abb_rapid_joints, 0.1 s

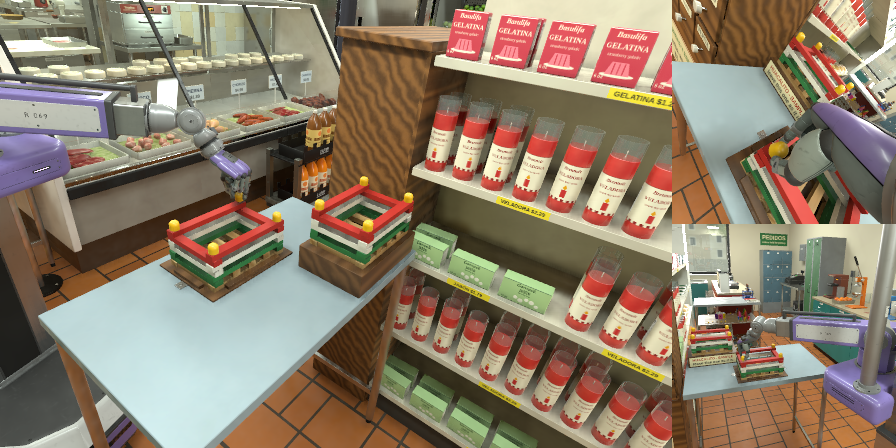R joints -35 87 50 -15 -53 26, 585 350 135, 0 0 -100, 97 26 0, 2, tips 15 32 121, 16 65 123, 7 33 70, -8 29 64, -17 31 56. Torso joints 705. Base. Camera 1187 -494 656, -29 81 -50, 92 39 9
MoveAbsJ [-35.4,86.9,49.6,-15.4,-52.8,26.1], vmax, fine, tool0;
g_MoveTo 2.0;
Set_thumb [15.3,31.8,121.5];
Set_index [15.8,64.9,122.6];
Set_middle [7.0,32.8,70.0];
Set_ring [-7.7,29.0,64.3];
Set_little [-16.9,31.1,56.4];
Set_torso [704.7];
Set_base [0.0,0.0,0.0];

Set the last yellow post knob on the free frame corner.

MoveAbsJ [-35.4,86.9,51.1,-15.5,-52.8,26.2], vmax, fine, tool0;
g_MoveTo 0.0;
Set_thumb [16.7,45.2,116.7];
Set_index [17.4,52.0,119.8];
Set_middle [7.0,32.5,70.2];
Set_ring [-7.9,29.3,63.1];
Set_little [-16.3,31.2,57.2];
Set_base [-0.1,-0.1,0.0];
